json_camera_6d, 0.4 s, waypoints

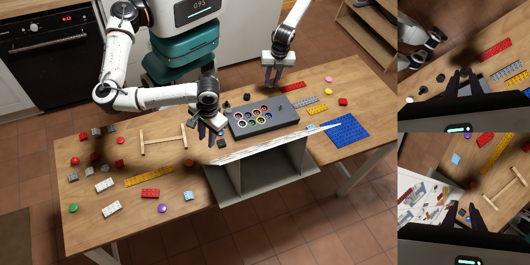R 29 26 1055, 1 56 83, -72 -58 39, 34. L 316 -216 1312, 1 56 83, 100 4 -3, 27. Base. Camera 1046, -1 -55 -83
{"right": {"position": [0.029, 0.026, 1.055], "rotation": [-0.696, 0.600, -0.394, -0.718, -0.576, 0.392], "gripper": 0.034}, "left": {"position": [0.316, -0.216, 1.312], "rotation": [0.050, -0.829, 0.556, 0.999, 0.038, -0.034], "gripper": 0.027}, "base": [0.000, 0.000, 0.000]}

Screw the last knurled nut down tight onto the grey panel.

{"right": {"position": [0.029, 0.026, 1.055], "rotation": [-0.695, 0.600, -0.395, -0.719, -0.575, 0.391], "gripper": 0.034}, "left": {"position": [0.397, -0.190, 1.258], "rotation": [-0.305, -0.793, 0.527, 0.952, -0.255, 0.167], "gripper": 0.000}, "base": [0.000, 0.000, 0.000]}
